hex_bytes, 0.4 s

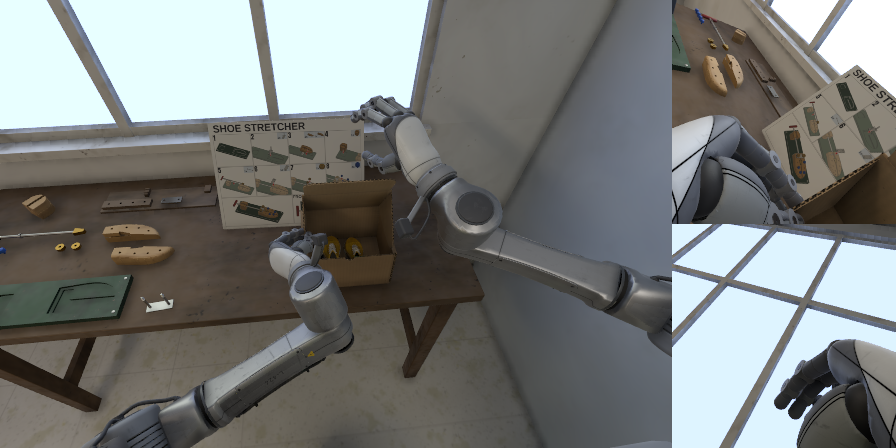R 50 345 506, -54 42 73, -18 -91 38, 53, tips 13 16 134, 25 85 136, 7 85 135, -11 86 131. L -73 577 467, 29 44 85, 95 -19 -23, 0, tips 17 -41 135, 25 -57 135, 7 -58 136, -11 -57 131. Base. Head -7 49. Camera 754, 0 75 66, 100 0 0

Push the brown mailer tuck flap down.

9096CC92F80C80C72C7E5800800800800800800800800800800800800800800800800800800FFF800800800800800800800800800800800800800800800800800
